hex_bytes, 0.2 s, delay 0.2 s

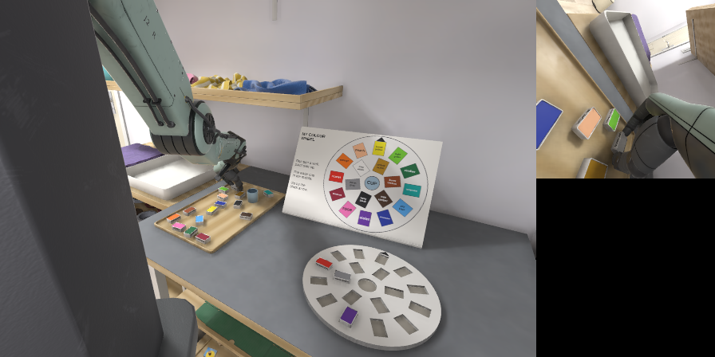R -132 458 977, 35 87 36, -72 0 70, 19, tips 20 29 149, 20 82 151, 8 52 88, -13 48 79. Base. Camera 484, 0 40 91, 100 0 0

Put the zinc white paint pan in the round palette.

7CC7FE7AB800800800F678008008008008008008018007E88008017DF800800800
